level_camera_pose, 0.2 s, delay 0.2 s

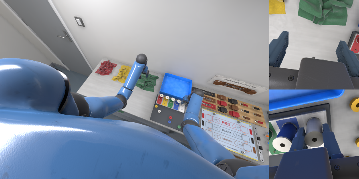R 492 867 304, 1 100 0, 93 -1 -36, 33. L 62 666 508, 7 98 18, 93 0 -36, 94. Base. Camera 1752, 0 88 47, 100 0 0
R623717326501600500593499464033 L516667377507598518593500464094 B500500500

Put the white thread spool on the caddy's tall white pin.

R623717326501600500593499464043
